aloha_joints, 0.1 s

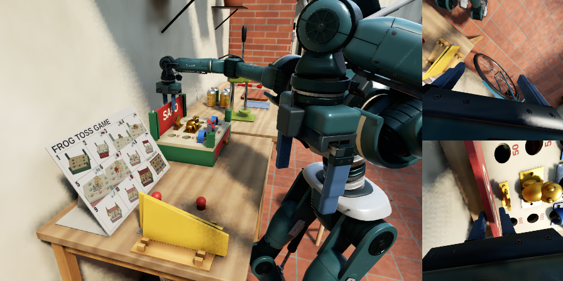R joints 95 75 -94 56 -89 91 100, 427 -641 190, 0 0 -100, -87 50 0, 27. L joints 142 73 -111 122 -62 107 -130, 319 314 354, 0 0 -100, 0 100 0, 110. Torso joints 408. Base. Camera 532 605 563, -22 -89 -40, -97 24 1
[2.486, 1.271, -1.941, 2.121, -1.084, 1.868, -2.268, 1.00, 1.653, 1.307, -1.633, 0.969, -1.560, 1.595, 1.751, 0.25, 0.408, 0.000, 0.000, 0.000]

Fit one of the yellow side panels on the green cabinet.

[2.486, 1.272, -1.941, 2.122, -1.084, 1.868, -2.268, 1.00, 1.658, 1.308, -1.631, 0.972, -1.563, 1.600, 1.752, 0.44, 0.408, 0.000, 0.000, 0.000]
